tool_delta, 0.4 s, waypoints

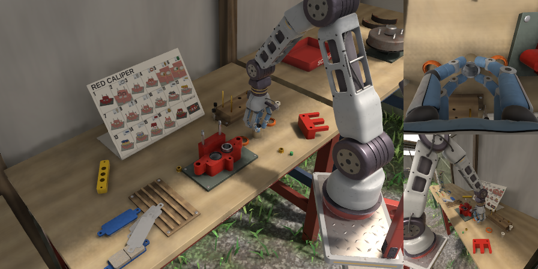R 173 879 1188, -1 100 1, -75 0 -66, 14, tips 19 -15 145, 18 15 145, -18 15 145, -18 -15 146. Base. Camera 1752, -3 61 79, 100 5 0

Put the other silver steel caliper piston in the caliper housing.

R504532445500500499486t499514494i500478490m500479491r500523489 B500500500
